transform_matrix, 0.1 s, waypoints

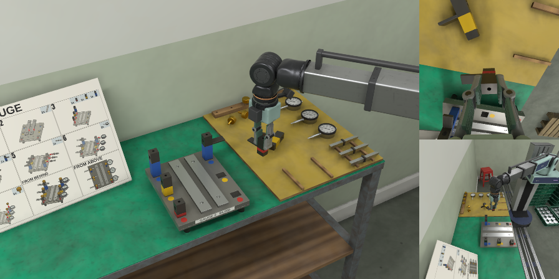R 494 -576 93, 0 0 -100, -26 96 0, 24. Base. Camera 1103 341 926, -35 -72 -60, -89 45 -3
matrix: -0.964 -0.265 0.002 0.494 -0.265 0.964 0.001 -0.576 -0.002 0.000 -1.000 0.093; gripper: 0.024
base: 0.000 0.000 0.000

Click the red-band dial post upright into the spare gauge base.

matrix: -0.990 0.139 0.005 0.524 0.139 0.990 -0.002 -0.555 -0.005 -0.001 -1.000 0.111; gripper: 0.000
